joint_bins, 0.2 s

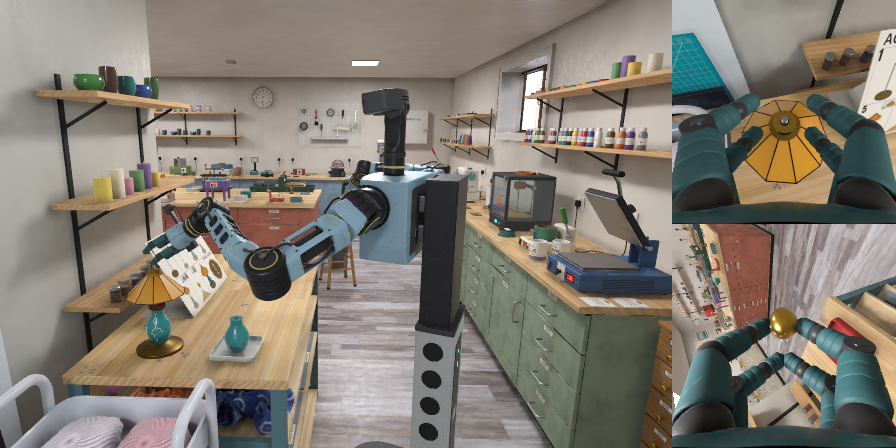R joints 73 107 -70 115 48 -62 -109, 456 -614 1147, 58 -57 -57, -34 47 -82, 19, tips 18 -18 131, 19 18 130, -19 6 127, -19 -6 127. L joints 39 57 -30 108 33 -67 133, 628 349 1095, 81 12 -57, 15 -99 0, 42, tips 19 28 131, 19 -30 131, -19 -30 131, -19 30 131. Torso joints 751. Base. Camera -315 1232 1441, 40 -89 -21, -91 -41 1

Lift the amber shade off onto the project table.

128 128 128 128 128 128 128 10 128 128 128 128 128 128 128 128 128 128 128 128 128 127 127 127 127 129 128 89 128 133 129 128 122 130 128 122 130 128 134 130 128 128 128 128
